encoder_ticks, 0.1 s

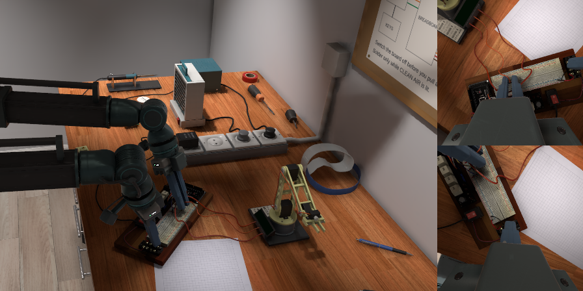R joints 7 143 148 6 -76 -25, 797 -231 796, 24 8 -97, 30 -95 0, 0. L joints -16 205 205 13 -70 -40, 891 -129 807, 26 -29 -92, -80 -60 -4, 7. Torso joints 539. Camera 584 -1073 1619, 32 78 -54, 94 -32 9
2122,143,148,2118,1180,1765,0,1862,205,205,2193,1247,1599,7,539

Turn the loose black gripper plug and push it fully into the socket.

2119,146,151,2107,1163,1770,2,1862,205,205,2188,1236,1600,0,538
